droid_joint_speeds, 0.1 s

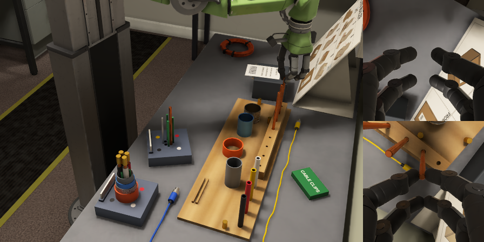R joints -40 35 25 34 38 -115 -62, 514 168 969, 0 0 -100, -76 65 0, 4, tips 18 -11 146, 18 9 147, -18 6 146, -18 -6 146. L joints 54 37 -28 101 124 143 -75, 354 575 957, 0 -1 -100, 82 58 0, 15, tips 18 16 147, 18 -15 147, -18 -15 147, -18 15 147. Torso joints 846. Base. Camera 841 -904 1626, -44 66 -61, 83 55 0

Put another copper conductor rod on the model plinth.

[0.00, -0.02, 0.05, 0.01, 0.03, -0.06, 0.03, 1.00, 0.000, 0.000, 0.000, 0.000, 0.000, 0.000, 0.000, 0.000, 0.000, 0.000, 0.000, 0.000, 0.00, 0.00, 0.00, 0.00, 0.00, 0.00, 0.00, 0.88, 0.000, 0.000, 0.000, 0.000, 0.000, 0.000, 0.000, 0.000, 0.000, 0.000, 0.000, 0.000, 0.000, 0.000, 0.000, 0.00]
